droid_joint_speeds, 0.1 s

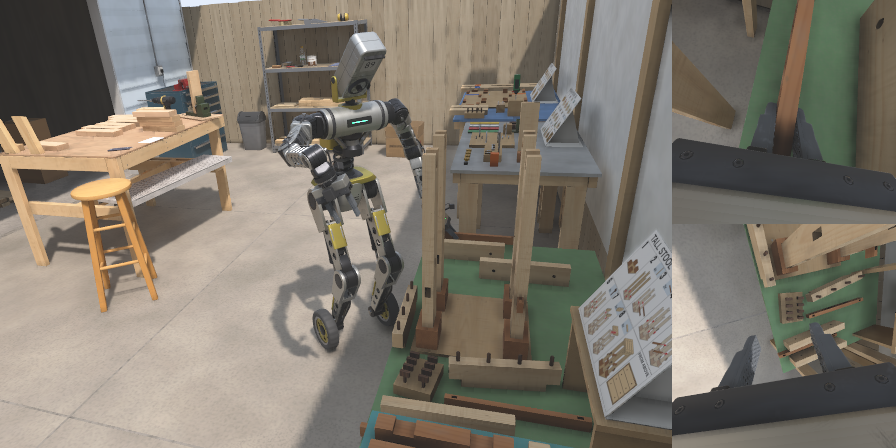R joints 83 36 -56 35 -97 91 -140, 623 -361 543, 21 35 -91, 65 65 40, 59. L joints -28 36 -24 58 112 27 -33, 151 505 50, 49 46 -74, 68 -73 0, 19. Torso joints 398. Base. Camera 1822 -1001 1107, -82 41 -40, 47 88 -7

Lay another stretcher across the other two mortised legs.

[-0.01, 0.01, 0.00, 0.02, 0.00, 0.00, 0.00, 0.46, -0.32, 0.15, 0.05, 0.60, -0.01, 0.29, -0.22, 1.00, 0.000, 0.000, 0.000, 0.00]
